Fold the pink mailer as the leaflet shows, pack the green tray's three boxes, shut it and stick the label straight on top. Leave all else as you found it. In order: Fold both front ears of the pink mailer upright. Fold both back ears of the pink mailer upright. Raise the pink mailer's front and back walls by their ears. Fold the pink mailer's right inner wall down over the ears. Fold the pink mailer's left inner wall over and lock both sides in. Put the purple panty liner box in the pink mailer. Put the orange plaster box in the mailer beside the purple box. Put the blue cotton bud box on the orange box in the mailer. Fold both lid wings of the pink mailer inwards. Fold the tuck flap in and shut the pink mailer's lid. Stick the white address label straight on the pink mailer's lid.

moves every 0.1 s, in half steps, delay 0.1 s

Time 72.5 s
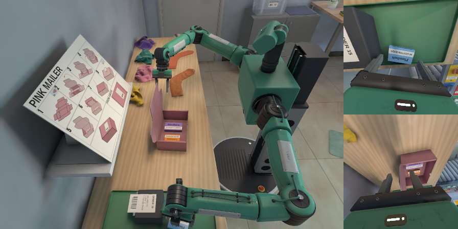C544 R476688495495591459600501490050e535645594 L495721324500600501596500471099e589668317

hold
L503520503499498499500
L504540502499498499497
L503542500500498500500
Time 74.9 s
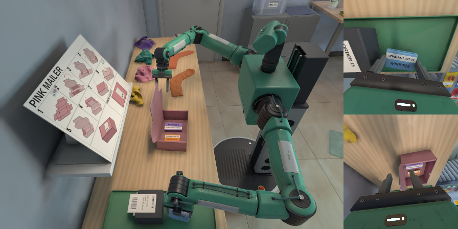C544 R477688496495591458600501490050e535645594 L496722334500600499597500476082e589669317

Le494496500
hold
hold
L503486547500498500500
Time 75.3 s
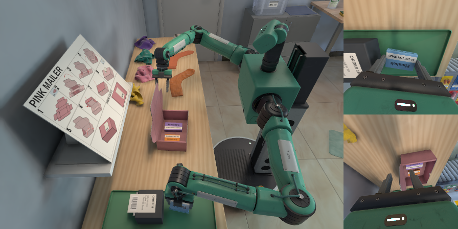C544 R477688496495591458600501490050e535644594 L497720340500600499597500477082e588668317

L507472592500496500500
L506466610500494500500
L504468609500494500500
L500472610500494500500
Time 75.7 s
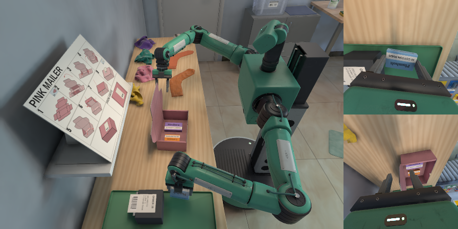C544 R477688496495591459600501490050e535644594 L498717352500600499598500479082e584667318

L497474607500494500500
L494474610500496500500e430482525
L493474609500496500500e423478532
L490476611500496500500e417482537
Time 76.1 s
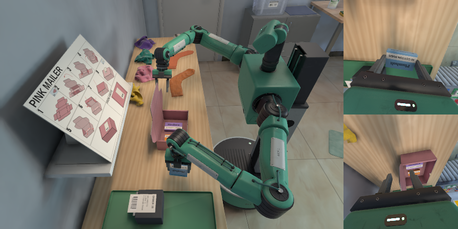C544 R476688496495591459600501490050e535644594 L497711379499600499599500484082e571665322

L489482610501496499500e417482543
L489488610501496499500
L489492610500496500500
L487500611501496501500
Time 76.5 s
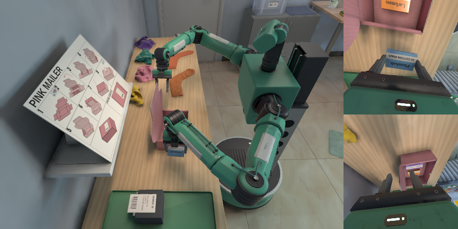C544 R477689496495591459600501490050e535644594 L494707403500600499599500487082e554661331

L489510610
L489522607501498499500e423496570
L490534600501498499500
L494556578
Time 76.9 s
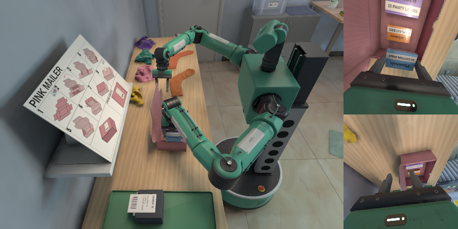C544 R477688496495591459600501490050e535644594 L492710426500600499599500489082e536659345

L497572552
L498566524
L501552507
L503528500
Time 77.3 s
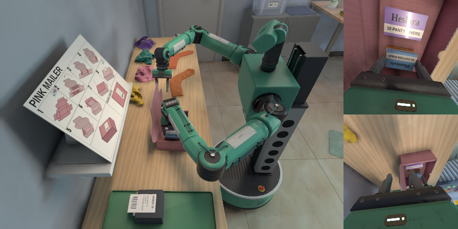C544 R476688496495591458600501490050e535644594 L490723439500600499599499490082e528665354

hold
hold
hold
L501498501500498500509
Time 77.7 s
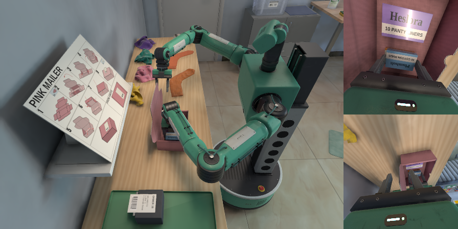C544 R477688496495591458600501490050e535644594 L490727439500600500599500490082e528667354

hold
hold
hold
L501478499501500501500
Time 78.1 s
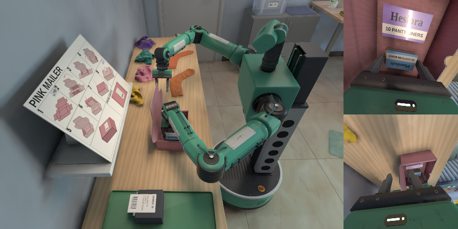C544 R477688496495591458600501490050e535644594 L490727439500600500600500491091e528667354

L501444499e503476497
L500418494507502502500e510466490
L497408489514502503500e523468475
L494406476517500503497
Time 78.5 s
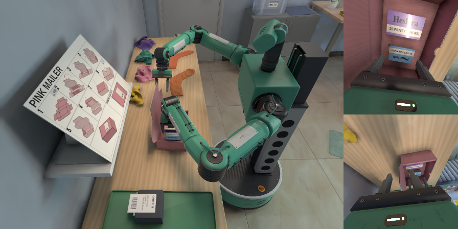C544 R477688496495591458600501490050e535644594 L490715438499600504599501490091e530662352

L491408467517500503500
L488412461517500503496
L486412456517500503500
L483416453517502500497
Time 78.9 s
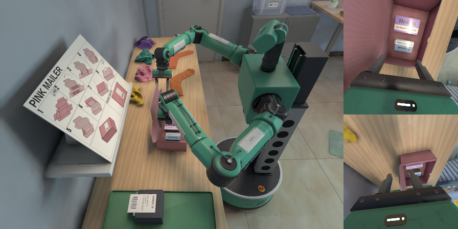C544 R477688496495591458600501490050e535644594 L488697432497599515599505490087e537658345

L480420450517502500500e527484479
L469428450520502501497
L455438449521502499500
L443468452523500498497
